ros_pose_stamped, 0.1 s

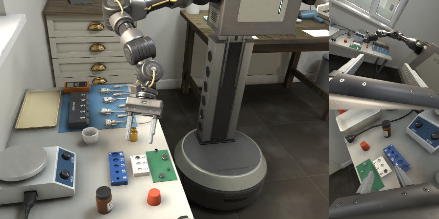R 595 -586 76, 65 -25 -72, -36 -93 0, 58. L 478 35 406, -23 -94 -26, -96 17 23, 110. Camera 1344 -700 643, -83 21 -52, 21 98 5
right_pose: {position: {x: 0.5948, y: -0.5856, z: 0.0759}, orientation: {x: 0.912, y: -0.168, z: 0.367, w: 0.067}}
right_gripper: {position: 0.0584}
left_pose: {position: {x: 0.4782, y: 0.0351, z: 0.4060}, orientation: {x: 0.561, y: -0.560, z: 0.317, w: 0.521}}
left_gripper: {position: 0.1100}

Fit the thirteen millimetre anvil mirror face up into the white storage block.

right_pose: {position: {x: 0.5661, y: -0.5747, z: 0.1046}, orientation: {x: 0.913, y: -0.168, z: 0.367, w: 0.067}}
right_gripper: {position: 0.0704}
left_pose: {position: {x: 0.4777, y: 0.0353, z: 0.4063}, orientation: {x: 0.561, y: -0.560, z: 0.317, w: 0.520}}
